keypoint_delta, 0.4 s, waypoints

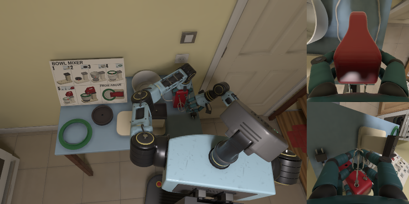R 243 1077 563, -61 79 -11, -78 -61 -12, 5, tips 18 -9 130, 19 12 131, -19 10 130, -19 -9 129. L 208 1101 692, -1 100 9, 99 0 11, 66, tips 19 40 131, 19 -42 131, -19 -42 131, -19 41 131. Base. Camera 1244, 3 87 49, 100 -4 0

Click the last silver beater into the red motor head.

R499500513495497500503503501t500518491i500467478m500470481r500527483 L500498498486499499516499503t500476496i499537492m499537492r499464492 B500500500
